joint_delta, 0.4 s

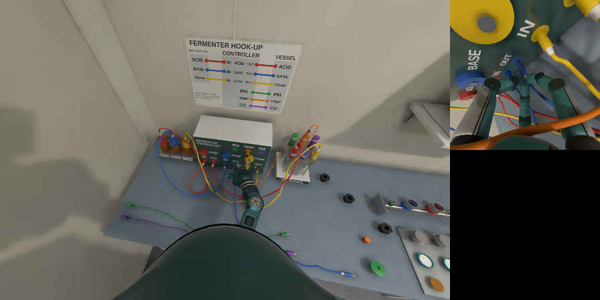R joints 24 -2 89 90 -36 98, 547 -53 68, 70 27 -66, -69 0 -73, 6, tips 0 -10 152, 10 6 153, -10 6 153. Torso joints 777. Base. Camera 102 0 815, 62 -1 -79, -1 -100 0

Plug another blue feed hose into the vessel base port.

R496521476505505493494t500504499i491495496m508495495 B500500500
